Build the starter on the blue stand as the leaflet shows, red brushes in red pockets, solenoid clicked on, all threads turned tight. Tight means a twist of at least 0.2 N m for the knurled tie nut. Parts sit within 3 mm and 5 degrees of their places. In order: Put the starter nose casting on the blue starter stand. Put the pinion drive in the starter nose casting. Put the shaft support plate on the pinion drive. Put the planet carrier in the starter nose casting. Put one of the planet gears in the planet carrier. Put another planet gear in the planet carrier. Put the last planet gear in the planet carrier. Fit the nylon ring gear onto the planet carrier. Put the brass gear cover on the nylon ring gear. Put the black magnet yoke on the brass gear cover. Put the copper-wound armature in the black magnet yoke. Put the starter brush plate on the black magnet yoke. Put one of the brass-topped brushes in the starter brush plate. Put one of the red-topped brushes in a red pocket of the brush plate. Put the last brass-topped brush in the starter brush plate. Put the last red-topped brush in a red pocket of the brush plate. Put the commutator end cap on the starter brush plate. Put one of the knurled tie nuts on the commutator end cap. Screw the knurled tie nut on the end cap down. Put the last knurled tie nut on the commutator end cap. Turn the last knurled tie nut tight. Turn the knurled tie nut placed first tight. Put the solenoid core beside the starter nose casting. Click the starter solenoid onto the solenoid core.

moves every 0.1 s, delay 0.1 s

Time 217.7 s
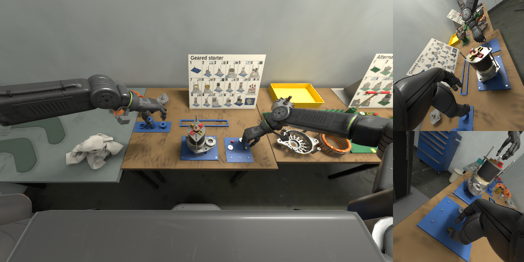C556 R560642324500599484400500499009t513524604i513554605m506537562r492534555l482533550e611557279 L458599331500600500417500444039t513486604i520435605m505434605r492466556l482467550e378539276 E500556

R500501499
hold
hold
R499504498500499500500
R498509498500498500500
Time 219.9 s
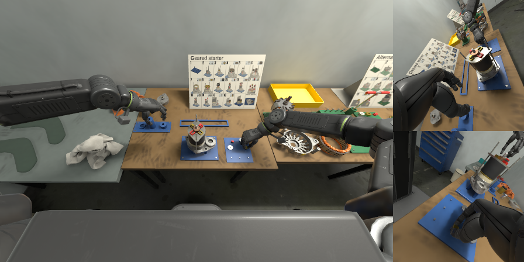C556 R560645323501599484400500497000t512529604i514546605m506537560r492534554l482533549e610558281 L458599331500600500417500444039t513486604i520435605m505434605r492466556l482467550e378539276 E500556

R472459499500490500500m500500497r500500498l501500498
R459456499500485500500t502512496r500500498e487480519
R452456498499483500500m500500497r500500498l500500498e480480526
R449457498499481500500e476481527
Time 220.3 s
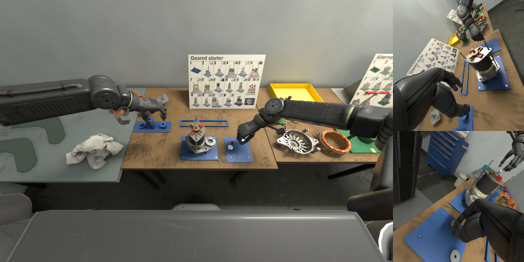C556 R550631323503599485401500484000t512530604i514546605m506537557r492534551l483533546e609552283 L458599331500600500417500444039t513486604i520435605m505434605r492466556l482467550e378539277 E500556

R449457497499481500500m500500498r500500498l500500498e473483528
R449457497500481500500m500500498r500500498l500500498e468482529
R449458497500481500500e464481529
R448458497500481500500
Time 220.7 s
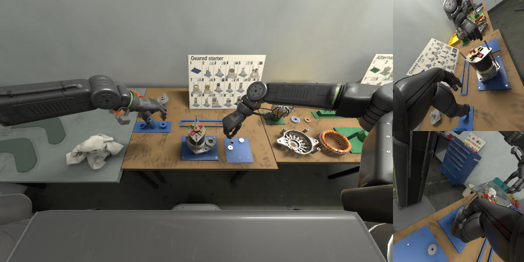C556 R532616323507599486408501462000t512529604i514546605m506537555r492534549l482533544e600546292 L458599331500600500417500444039t513486604i520435605m505434605r492466556l482467550e378539276 E500556

R448458497500481500500m500501498r500501499l500501499
R448457497500481501500
R450460497500481501500e454486522
R456475497499484501500e455491519
